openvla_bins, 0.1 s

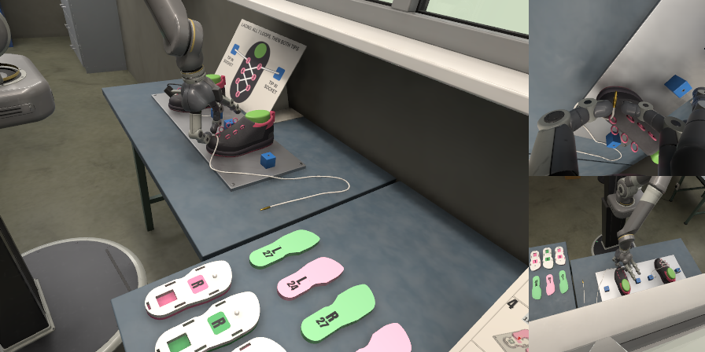R -153 -119 945, 13 74 66, 35 -66 66, 12, tips 0 -19 157, 30 122 159, 0 17 160, -30 123 158. Base. Camera 532, 9 -81 -58

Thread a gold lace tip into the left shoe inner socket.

128 128 128 128 128 128 20 128 128 128 128 128 128 128 128 128 128 128 128 128 128 128
